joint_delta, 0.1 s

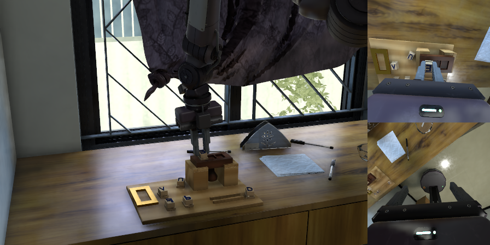R joints 131 2 -103 83 -84 42 169, 440 52 389, 0 0 -100, 0 -100 0, 110. L joints -25 124 -29 100 -21 21 -34, 374 544 106, 13 -5 -99, 52 -85 10, 17. Torso joints 810. Base. Camera -669 329 491, 93 23 -28, 24 -97 -1

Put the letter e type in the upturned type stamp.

R500500500500500500501500 L406527589470439518523483 B500500500
